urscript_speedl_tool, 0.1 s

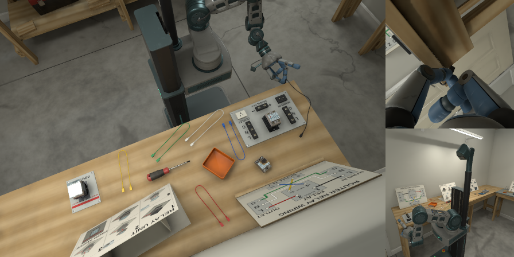R 377 1155 724, 51 33 -79, 79 18 59, 0, tips 0 -7 157, -24 0 99, 0 5 152, -126 0 136. Base. Camera 1996, -7 92 38, 100 7 0

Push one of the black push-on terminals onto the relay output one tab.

speedl(in_tool([0.000, 0.000, 0.000, 0.00, 0.00, 0.00]), a=5)
rq_move(255)
set_thumb([0.000, -0.009, 0.001])
set_index([0.000, 0.000, 0.000])
set_middle([0.000, 0.000, 0.000])
set_ring([0.000, 0.000, 0.000])
set_base([0.000, 0.000, 0.00])
